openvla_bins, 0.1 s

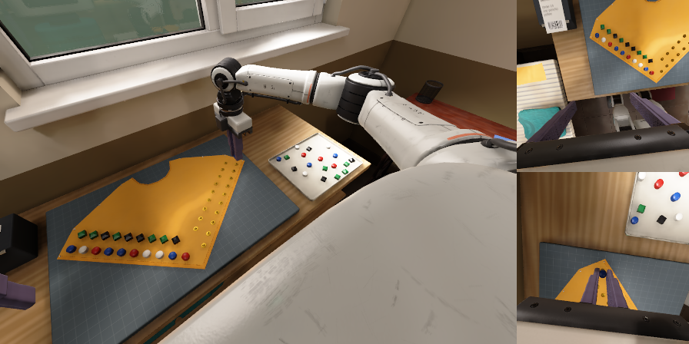R -73 -60 656, 0 65 76, 60 61 -52, 17. L -346 186 213, 0 65 76, 80 -46 39, 128. Base. Camera 1323, 0 -65 -76

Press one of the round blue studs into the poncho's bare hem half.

127 131 131 128 128 128 0 128 128 128 128 128 128 255 128 128 128
